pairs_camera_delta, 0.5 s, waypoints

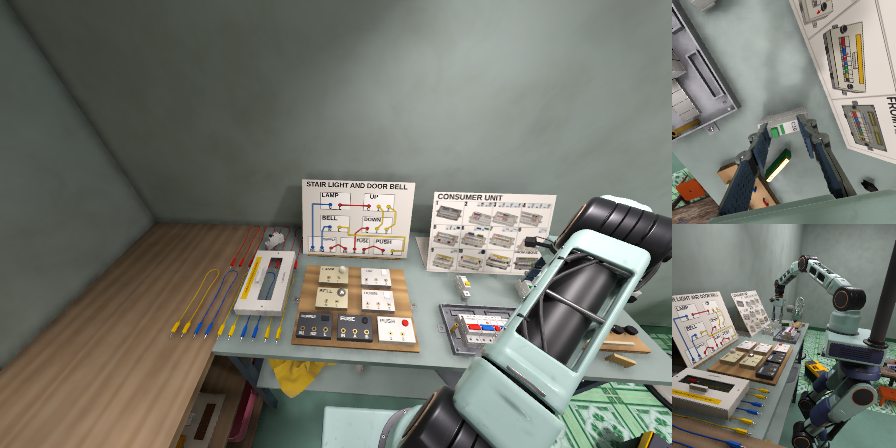R 647 204 742, 0 76 65, 24 -63 74, 44. Base. Camera 696, 0 -76 -65

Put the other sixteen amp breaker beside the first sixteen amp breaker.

position x=-2 y=-13 z=-14 rotation rx=-0.1 ry=-0.5 rz=-0.6 grip=-12 | base forward=+0 left=+0 turn_left=+0.0
